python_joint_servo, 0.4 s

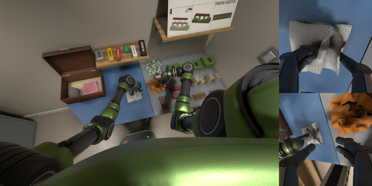R joints 29 5 90 70 -105 90, 489 -258 162, 13 48 -87, -22 -84 -50, 46, tips 0 -32 145, 12 31 147, -12 31 147. L joints -30 17 64 36 -65 108, 498 -81 34, 0 4 -100, 0 -100 -4, 38, tips 0 28 145, 12 -27 146, -12 -27 146. Torso joints 756. Base. Camera 92 -16 939, 40 -10 -91, -24 -97 0
right.servo_j([0.511, 0.088, 1.575, 1.229, -1.836, 1.566])
right.gripper.move(0.046)
right.move_thumb(0.000, -0.032, 0.145)
right.move_index(0.012, 0.031, 0.147)
right.move_middle(-0.012, 0.031, 0.147)
left.servo_j([-0.520, 0.303, 1.109, 0.631, -1.134, 1.893])
left.gripper.move(0.038)
left.move_thumb(0.000, 0.028, 0.145)
left.move_index(0.012, -0.027, 0.146)
left.move_middle(-0.012, -0.027, 0.146)
torso.move(0.756)
base.move(0.000, 0.000, 0.000)

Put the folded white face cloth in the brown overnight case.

right.gripper.move(0.047)
left.servo_j([-0.523, 0.303, 1.106, 0.652, -1.120, 1.882])
left.gripper.move(0.051)
left.move_thumb(0.000, 0.035, 0.145)
left.move_index(0.012, -0.034, 0.146)
left.move_middle(-0.012, -0.034, 0.146)
